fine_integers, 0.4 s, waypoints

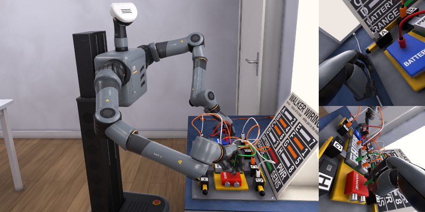R 597 -380 73, 43 21 -88, 19 93 31, 0, tips 16 41 122, 25 61 125, 6 52 123, -13 52 121. L 536 30 16, -10 -2 -99, -98 -15 10, 7, tips 17 -30 107, 25 -62 109, 6 -43 75, -13 -40 66. Base. Camera 610 -1358 623, -26 92 -30, 97 26 -5
59688,-38004,7291,3536,26805,3787,0,1571,4135,12213,2478,6122,12498,560,5219,12334,-1301,5185,12066,53622,3004,1628,23185,-19939,-986,653,1694,-2976,10748,2534,-6225,10909,560,-4332,7457,-1313,-4043,6647,0,0,0

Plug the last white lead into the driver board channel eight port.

59801,-37993,7473,3534,26785,3784,49,2028,6383,11201,2279,4227,11773,560,4764,12094,-1337,5185,12061,53617,3012,1623,23184,-19939,-984,706,1683,-2972,10781,2543,-6220,10913,560,-4352,7387,-1326,-4080,6655,0,0,-2
